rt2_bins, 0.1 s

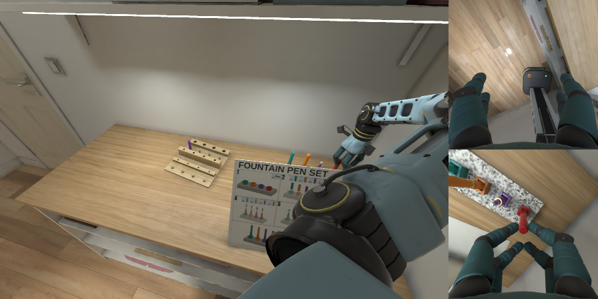R 103 -725 145, 0 0 -100, -45 -89 0, 12, tips 19 -14 132, 19 15 132, -19 8 131, -19 -7 131. L 509 213 340, 0 0 -100, 0 -100 0, 112, tips 19 66 131, 19 -66 131, -19 -66 131, -19 66 131. Base. Head -46 41. Camera 111 -62 634, 52 -54 -66, -72 -70 0

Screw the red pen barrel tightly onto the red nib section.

0 128 128 128 128 128 128 255 128 131 127 128 124 126 128 124 127 128 132 127 128 128 128 128 128 128 0 128 128 128 128 128 128 128 128 128 128 128 128 128 128 128 128 128
